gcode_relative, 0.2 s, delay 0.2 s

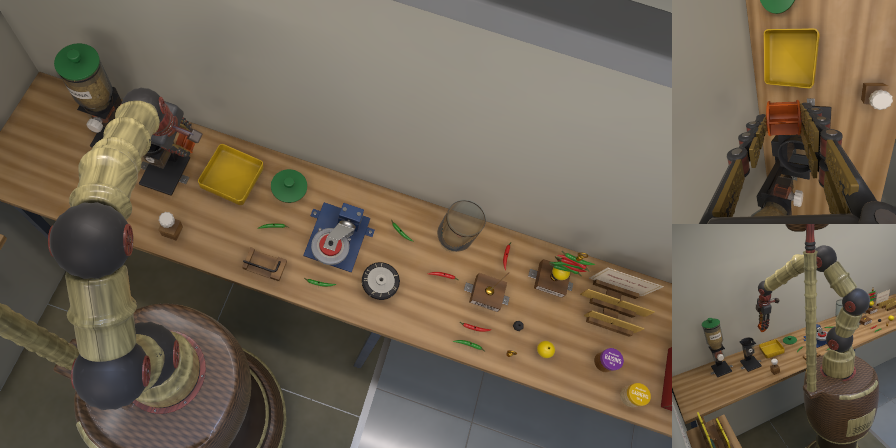R 525 215 276, 32 4 -95, -95 -8 -32, 41. Base. Camera -45 -354 1604, 37 10 -92, 41 -91 6

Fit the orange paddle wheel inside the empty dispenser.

G91 G1 X4.4 Y43.2 Z5.0 A-2.4 B8.2 C-0.4 S31.6
